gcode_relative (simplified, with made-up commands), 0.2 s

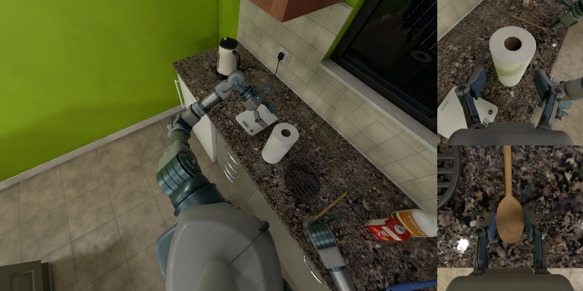R 387 -167 21, 43 -3 -90, -9 -100 -1, 47. L 468 276 264, 30 -76 -57, -93 -37 0, 80. Base. Camera 26 53 854, 28 37 -89, 80 -60 0

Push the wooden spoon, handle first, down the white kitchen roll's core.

T1 G91 G1 X-0.3 Y-0.7 Z6.0 A0.0 B0.0 C0.0 S30.0
